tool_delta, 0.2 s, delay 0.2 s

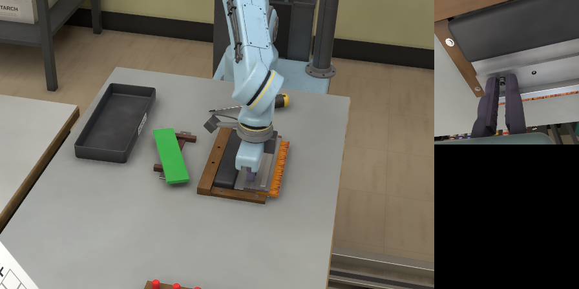R 92 869 1153, 0 100 0, 23 0 97, 9. Camera 903, 1 57 82, 100 -3 0

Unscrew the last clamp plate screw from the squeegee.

R503497501500500400499
